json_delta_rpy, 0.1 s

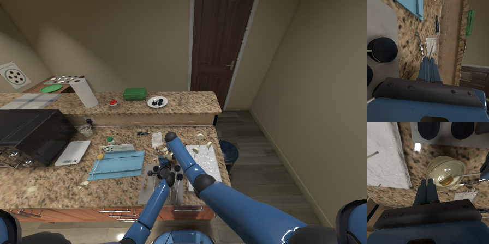R 622 42 997, 24 -9 -97, -22 97 -14, 5. L 572 154 991, 86 35 -38, 45 -14 88, 4. Base. Camera 114 -2 1775, 72 -1 -69, -2 -100 0

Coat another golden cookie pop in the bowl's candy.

{"right": {"grip": 0.00}, "left": {"position": {"x": -2.6, "y": -0.6, "z": 6.0}, "rotation": {"roll": -4.9, "pitch": 0.1, "yaw": 2.1}, "grip": 0.06}}
